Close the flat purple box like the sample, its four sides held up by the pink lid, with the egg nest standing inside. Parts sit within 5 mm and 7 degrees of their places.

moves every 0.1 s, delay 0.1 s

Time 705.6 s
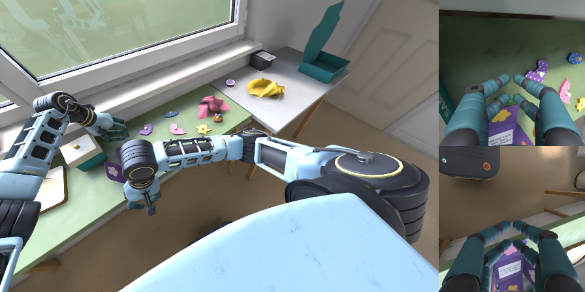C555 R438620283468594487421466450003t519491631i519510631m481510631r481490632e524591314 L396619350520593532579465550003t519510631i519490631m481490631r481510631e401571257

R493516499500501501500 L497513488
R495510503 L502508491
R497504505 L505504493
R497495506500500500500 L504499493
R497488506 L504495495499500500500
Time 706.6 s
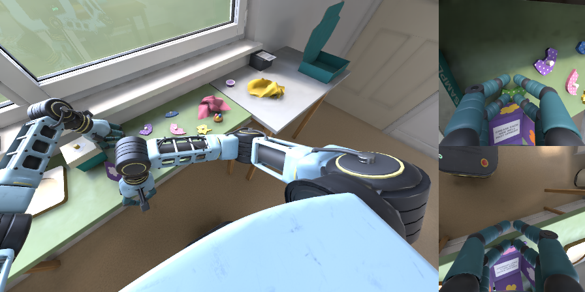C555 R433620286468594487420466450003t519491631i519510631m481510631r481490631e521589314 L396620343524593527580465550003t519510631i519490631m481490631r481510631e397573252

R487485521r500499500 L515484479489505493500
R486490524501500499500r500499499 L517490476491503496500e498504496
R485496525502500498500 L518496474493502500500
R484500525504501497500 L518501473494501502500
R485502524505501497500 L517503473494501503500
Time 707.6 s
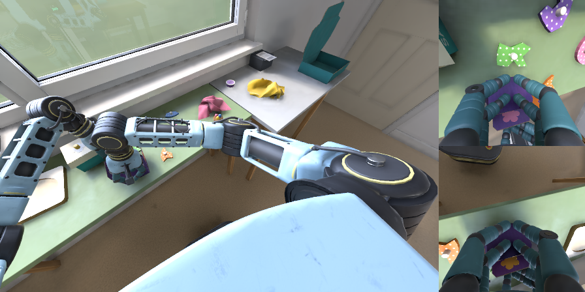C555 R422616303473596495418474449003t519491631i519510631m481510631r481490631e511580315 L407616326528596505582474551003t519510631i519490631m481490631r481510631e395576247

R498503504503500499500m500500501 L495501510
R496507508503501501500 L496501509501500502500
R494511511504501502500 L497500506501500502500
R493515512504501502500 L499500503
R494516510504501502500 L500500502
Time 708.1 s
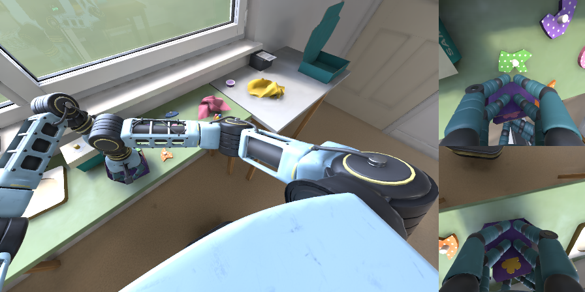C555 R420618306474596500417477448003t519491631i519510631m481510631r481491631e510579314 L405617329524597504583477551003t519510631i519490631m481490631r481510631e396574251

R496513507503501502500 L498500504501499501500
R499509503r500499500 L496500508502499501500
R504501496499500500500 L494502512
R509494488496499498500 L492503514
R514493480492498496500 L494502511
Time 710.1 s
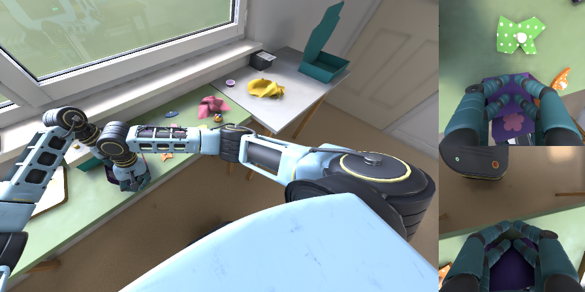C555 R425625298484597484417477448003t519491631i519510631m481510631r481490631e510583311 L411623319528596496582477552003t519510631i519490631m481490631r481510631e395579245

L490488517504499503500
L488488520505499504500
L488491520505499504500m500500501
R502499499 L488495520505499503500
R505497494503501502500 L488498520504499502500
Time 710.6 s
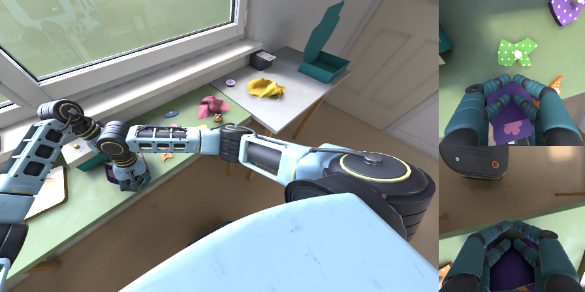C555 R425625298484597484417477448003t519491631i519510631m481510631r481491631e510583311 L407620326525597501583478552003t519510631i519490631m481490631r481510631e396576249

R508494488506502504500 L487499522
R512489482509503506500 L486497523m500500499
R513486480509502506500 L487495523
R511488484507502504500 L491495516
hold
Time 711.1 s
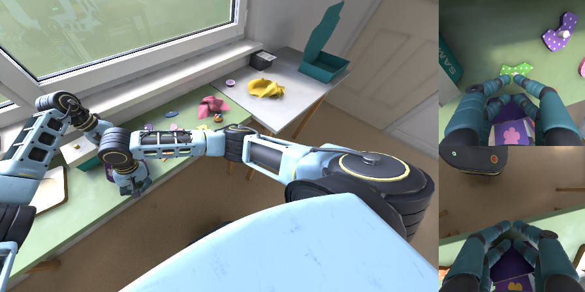C555 R428623294478597492417477448003t519491631i519510631m481510631r481491631e513585313 L402619335524597504583477551003t519510631i519490631m481490631r481510631e400570257

L498498503
hold
L501499500
hold
R502493501t500488500i500511500m500511500r500488500 L500493497500499501500t500512500i500488500m500488500r500512500
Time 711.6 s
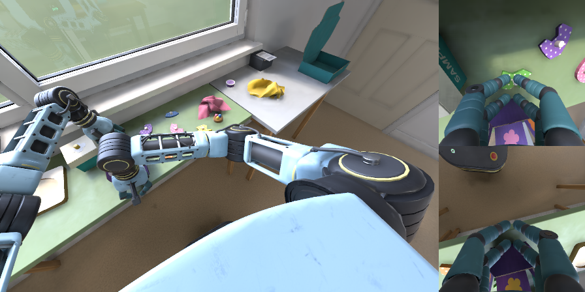C555 R429621292477597495417478449003t519491631i519510631m481510631r481491631e514585313 L400619337524597505583477551003t519510631i519490631m481490631r481510631e402568259

R505483504502500500500t500477500i500523500m500523500r500476500 L497483494499497502500t500517500i500483500m500483500r500517500
R510470512503501500500t500469500i500532500m500532500r500468500 L490471486499494504500r500515500e487498490
R517458522505502500500i500525499m500525499 L482459477498490507500m500491500
R526456534506503499500 L471458465498487508500
R536464546508503499500 L460465454497485510500
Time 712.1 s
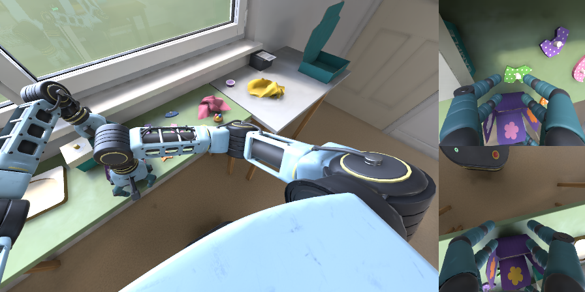C555 R431613295476597498417479449058t519462632i519536632m481536632r481464632e515583315 L397611334520598505581481556035t519526631i519475631m481475631r481525631e398568256

R544476556508503498500 L453477446497485510500
R548487562508503498500 L448488441497485510500
R551495565508504498500 L447494439497485509500
R551499566508504498500e555492519 L446498438498486509500
R552500566508504499500 L446499438498486509500
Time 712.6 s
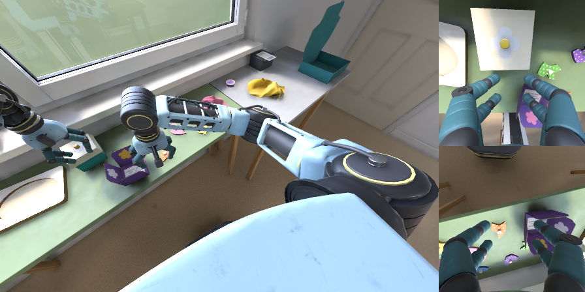C555 R447603316478597509415485450069t519458631i519543631m481543631r481458631e529578325 L379602314506600505569492572037t519527631i519473631m481474631r481526631e385567238

R552500566508503499500 L445499438499486509500
R552499566508503499500 L445499438499485509500
R551500566508503499500 L446500438499485510500
R551500566508504498500 L446499438500485510500
R551500566508504499500 L446499438500486510500
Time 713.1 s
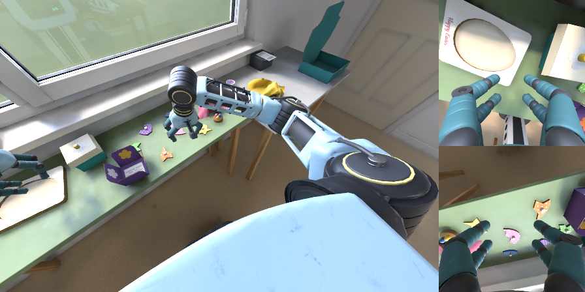C555 R467603343479596520412491453069t519458631i519543631m481543631r481457631e551575329 L356602290493600504554500584037t519527631i519473631m481474631r481527631e378565215

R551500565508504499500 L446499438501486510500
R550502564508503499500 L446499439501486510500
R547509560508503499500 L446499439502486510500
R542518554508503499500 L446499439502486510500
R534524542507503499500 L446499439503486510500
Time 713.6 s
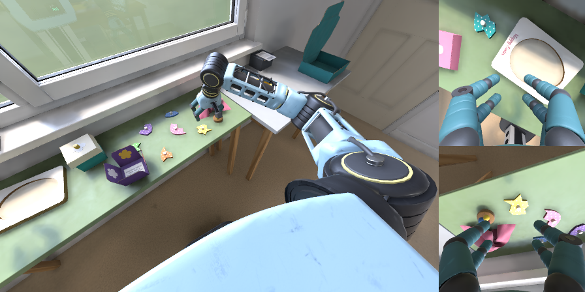C555 R486604369481594530410496456069t519458631i519543631m481543631r481457631e567572328 L334602266479598503536505593037t519527631i519473631m481474631r481527631e378558195

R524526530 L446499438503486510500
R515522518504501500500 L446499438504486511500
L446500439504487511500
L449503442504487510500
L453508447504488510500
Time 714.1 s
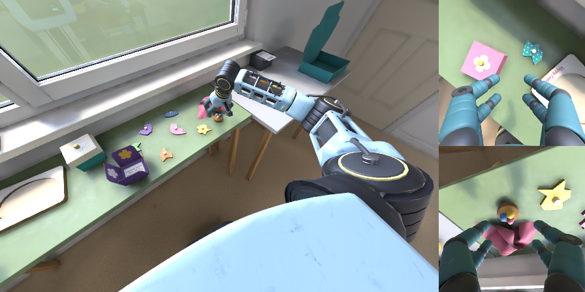C555 R496613382483591537409500458069t519458631i519543631m481543631r481457631e572573326 L311602242466594502517504599037t519527631i519473631m481474631r481527631e381549183

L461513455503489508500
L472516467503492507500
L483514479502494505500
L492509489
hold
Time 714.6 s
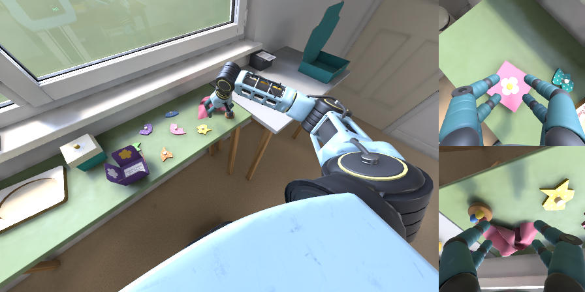C555 R496613382483591537409500458069t519458631i519543631m481543631r481457631e573573326 L296607225456590501503500600037t519527631i519473631m481474631r481527631e382547180

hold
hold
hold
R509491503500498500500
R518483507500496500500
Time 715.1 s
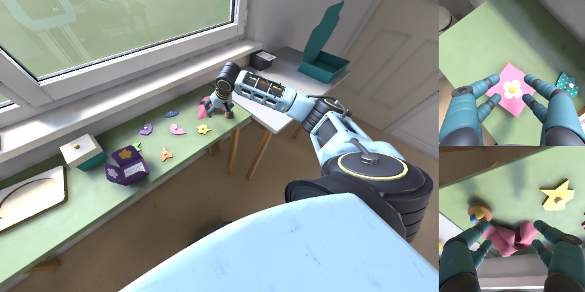C555 R496613382483591537409500458069t519458631i519543631m481543631r481457631e573573326 L295608224455589501501500600037t519527631i519473631m481474631r481527631e382547180

R533483514500493500500
R542491518500491500500
R539505517500491500500
R529515512500493500500
R517515506500495500500
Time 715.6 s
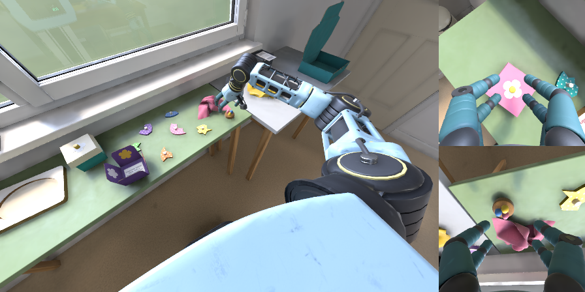C555 R508610388479591535414500449069t519458631i519543631m481543631r481457631e580569324 L295608224455589501502500600037t519527631i519473631m481474631r481527631e382547180

hold
hold
L501499499
hold
hold
R498508503
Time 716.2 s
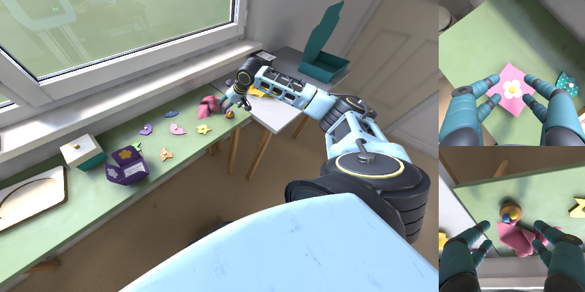C555 R511613389478591534415500447069t519458631i519543631m481543631r481457631e583569322 L295608224455589501502500600037t519527631i519473631m481474631r481527631e382548180

R496515505
R496522506
R498524505
R499523502
R501520501
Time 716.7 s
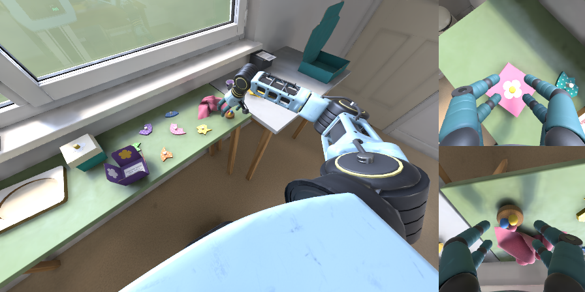C555 R509620391478591534415500447069t519458631i519543631m481543631r481457631e580571322 L295608224455589501502500600037t519527631i519473631m481474631r481527631e382548180

R501514500
hold
R501503499
hold
hold
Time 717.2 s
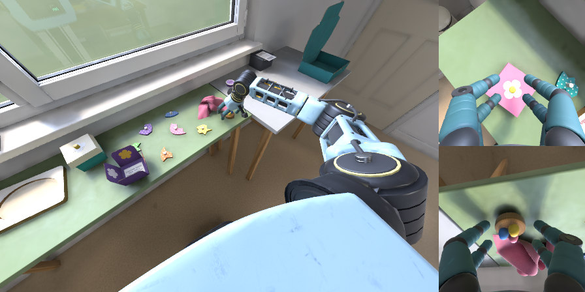C555 R509625391478591534415500447069t519458631i519543631m481543631r481457631e580573322 L295608224455589501502500600037t519527631i519473631m481474631r481527631e382548180

hold
R501490500
R501479499
R503466498500501500500e504486503
R507461496
R511471494500502500500
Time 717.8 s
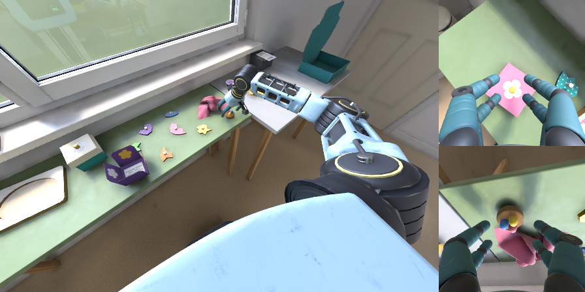C555 R510618391478591535415500447069t519458631i519543631m481543631r481457631e580572322 L295608224455589501502500600037t519527631i519473631m481474631r481527631e382548180

R514487492
R512498493
hold
hold
hold
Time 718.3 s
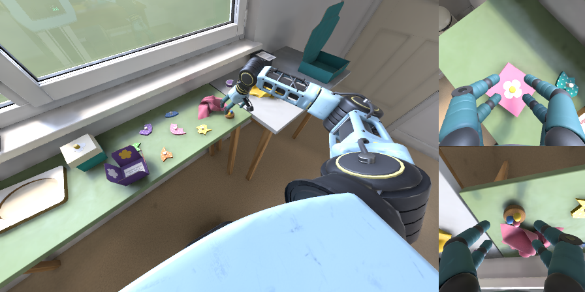C555 R513613388479591535414500448069t519458631i519543631m481543631r481457631e585568321 L295608224455589501502500600037t519527631i519473631m481474631r481527631e382548180

hold
R495507503
R490514506500499500500
R488521507
R490524506
R494524504500499501500
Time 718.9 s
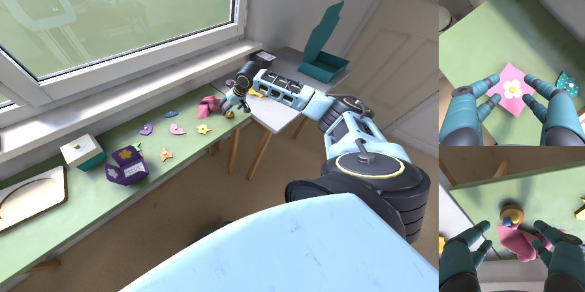C555 R511618390479592534415500448069t519458631i519543631m481543631r481457631e582570322 L295608224455589501502500600037t519527631i519473631m481474631r481527631e382548180

R498521501
R500515500
hold
R501503500501500500500
hold
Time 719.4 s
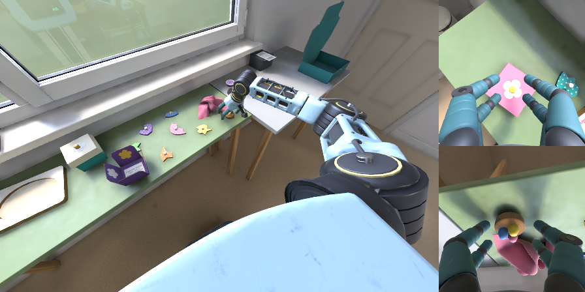C555 R509625391478591534415499447069t519458631i519543631m481543631r481457631e580572322 L295608224455589501502500600037t519527631i519473631m481474631r481527631e382548180

hold
hold
R501490499
R502479499
R504466498
R507461496500501500500
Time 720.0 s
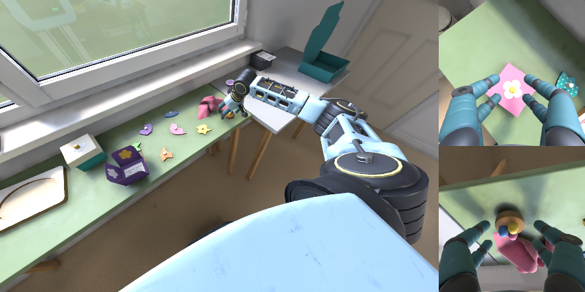C555 R509623391478591535415500447069t519458631i519543631m481543631r481457631e580572322 L295608224455589501502500600037t519527631i519473631m481474631r481527631e382548180

R510472493
R513487491
R511498493499501500500
R507501495
hold
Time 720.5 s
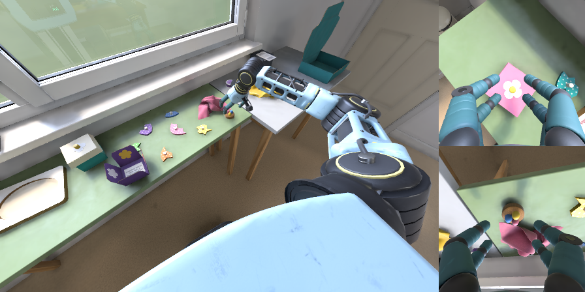C555 R513613389479591535415500448069t519458631i519543631m481543631r481457631e584568321 L295608224455589501502500600037t519527631i519473631m481474631r481527631e382548180

hold
hold
R496507503
R491514507500499500500
R488521508
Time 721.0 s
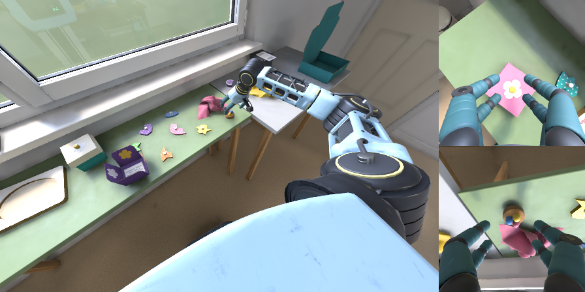C555 R513614389479591535414500448069t519458631i519543631m481543631r481457631e584568321 L295608224455589501502500600037t519527631i519473631m481474631r481527631e382548181

R490524507501498500500
R494524504501499500500
R498522501
R501515500
hold
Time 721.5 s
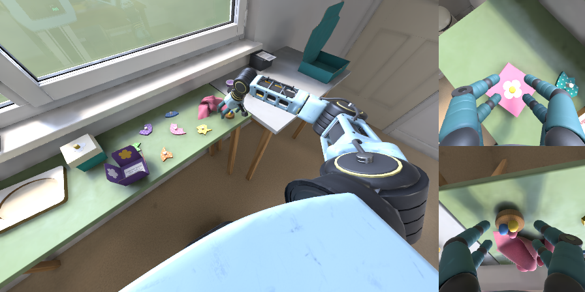C555 R509624391478591535415500447069t519458631i519543631m481543631r481457631e580572322 L295608224455589501502500600037t519527631i519473631m481474631r481527631e382548180

hold
hold
hold
R501490499
R501479499
R503466498
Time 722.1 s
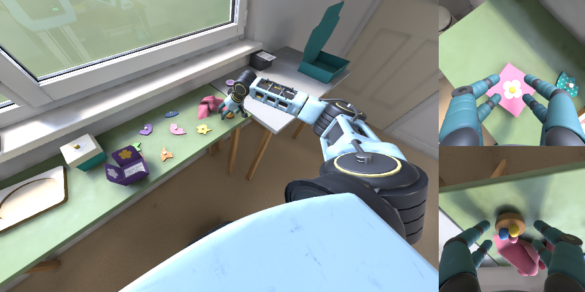C555 R510624391478591535415500447069t519458631i519543631m481543631r481457631e580573322 L295608224455589501502500600037t519527631i519473631m481474631r481527631e382548180

R506461496500501500500
R511472493
R513487492500502500500
R512498493
hold
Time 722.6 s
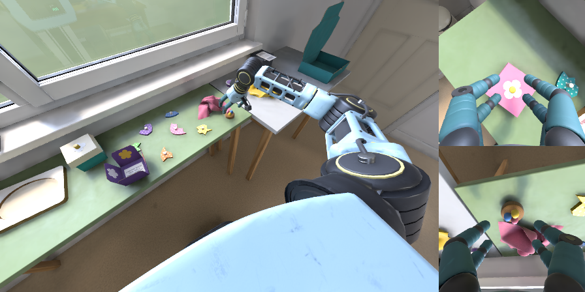C555 R512613389479591535415500448069t519458631i519543631m481543631r481457631e583569322 L295609224455589501502500600037t519527631i519473631m481474631r481527631e382548180

hold
hold
hold
R495507503500499500500
R490514507500498500500
R488521508
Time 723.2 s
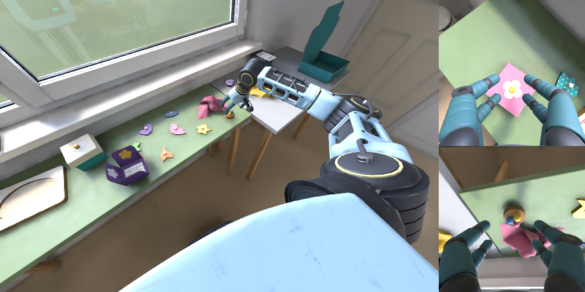C555 R513614389479591535414500449069t519458631i519543631m481543631r481457631e584569321 L295608224455589501502500600037t519527631i519473631m481474631r481527631e382548180

R491524506
R495524503500499501500
R498521501
R500514500
hold
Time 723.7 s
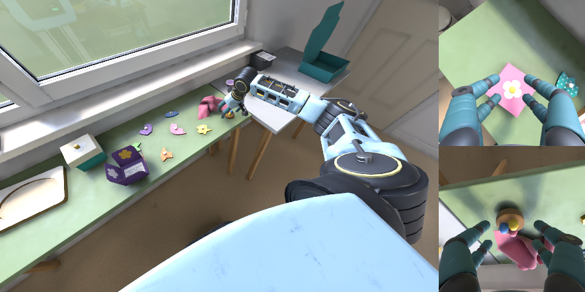C555 R509623391478591534415500447069t519458631i519543631m481543631r481457631e580572322 L295608224455589501502500600037t519527631i519473631m481474631r481527631e382548180

hold
hold
hold
Rt500506500i500494500m500494500r500505500
Rt500512500i500488500m500488500r500511500
Ri500488500m500488500r500511500
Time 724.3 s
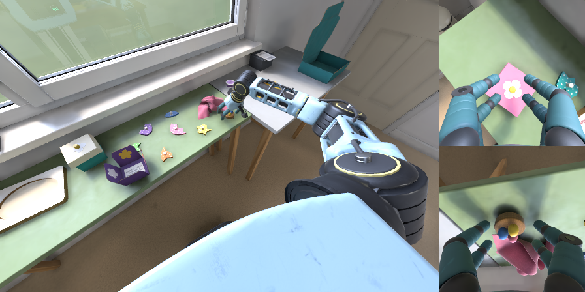C555 R509625391478591535415500447067t519459631i519542631m481542631r481458631e580573322 L295608224455589501502500600037t519527631i519473631m481474631r481527631e382548180

Rt500501500i500498500m500497500r500503500
Rt500504499i500493499m500493499r500507499
Rt500503500i500496500m500496500r500505500
Rt500505499i500494499m500494499r500506499
Rt500500501i500500501m500498500r500502500
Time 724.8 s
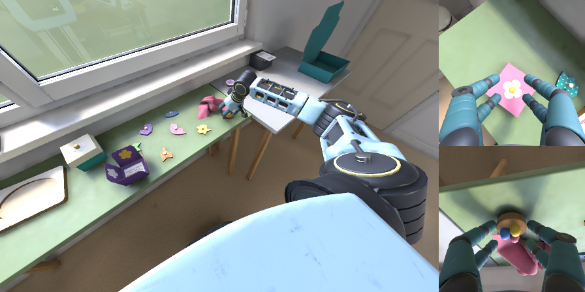C555 R509625391478591535415500447045t519469631i519531631m481530631r481469631e580573322 L295608224455589501502500600037t519527631i519473631m481474631r481527631e382548180

Rt500504499i500494499m500495499r500505499
Rt500508498i500487497m500489498r500511497
R501498500t500511497i500482496m500485497r500516496
R501489499t500509498i500485497m500490498r500510498
R500475499t500508499i500488498m500497500r500504500
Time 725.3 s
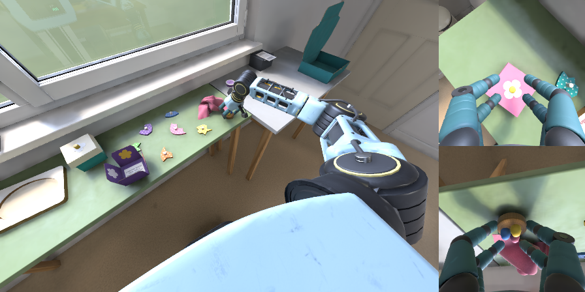C555 R509624391478591535415500447041t519472630i519529631m481518629r481482628e580573322 L295608224455589501502500600037t519527631i519473631m481474631r481527631e382548180

R497457497t500506499i500491498m500503501r500496501
R493443493500499500500t500504500i500493499m500506502r500494502e497483508
R482436485t500503500i500494500m500507502r500493502e492481511
R470438476500498500500i500495499m500506501r500494501e484485513
R455453464500498499500t500503500i500496500m500505501r500495501
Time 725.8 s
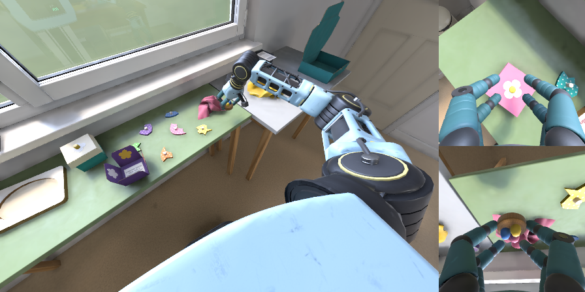C555 R506606388478591535416500446042t519471631i519529631m481521630r481479630e580568324 L295608224455589501502500600037t519527631i519473631m481474631r481527631e382548180

R444470455500497500500t500502500
R436486449i500497500m500503501r500497501
R434494447500498500500m500502500
R433498446500498500500m500502500
R432498446500498500500i500497499
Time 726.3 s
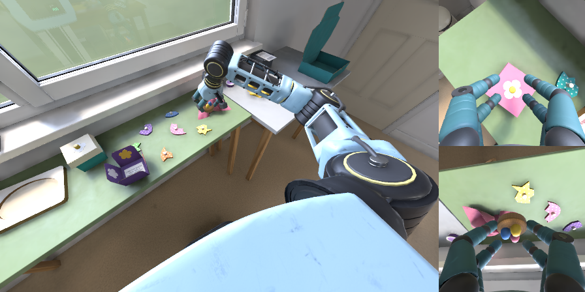C555 R483597370477591534417500444043t519471631i519530632m481526631r481474631e567568329 L295609224455589501502500600037t519527631i519473631m481474631r481527631e382548180

R432499446499497501500t500502500r500499500
R432499446
R433499446500497501500
R433499445
R433499445500497500500
